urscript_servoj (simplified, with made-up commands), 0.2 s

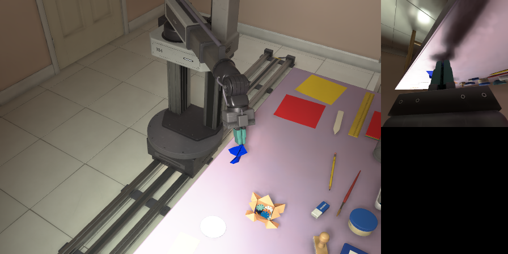R joints -52 107 107 -2 -64 5, 482 542 778, 29 32 -90, -74 68 0, 3. Torso joints 473. Base. Camera 1357 907 1615, -64 -41 -64, -55 84 1
servoj([-0.9060, 0.107, 0.107, -0.0365, -1.1239, 0.0856])
rq_move(247)
set_torso([0.473])
set_base([0.000, 0.000, 0.0000])

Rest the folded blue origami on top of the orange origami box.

rq_move(238)
set_torso([0.491])
set_base([0.000, 0.000, -0.0001])
